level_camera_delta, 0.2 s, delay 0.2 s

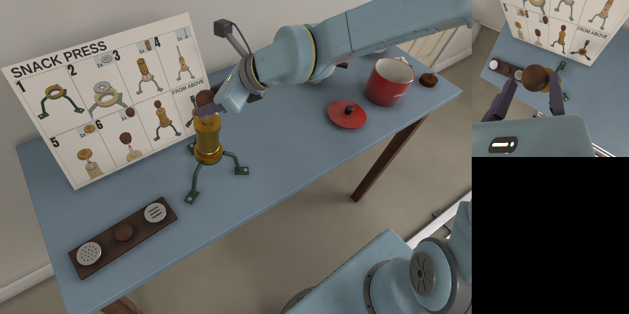R -18 415 458, -69 67 28, 38 0 93, 57. Camera 678, 4 81 59, 100 -5 0

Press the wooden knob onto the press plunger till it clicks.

R551471533500500500515
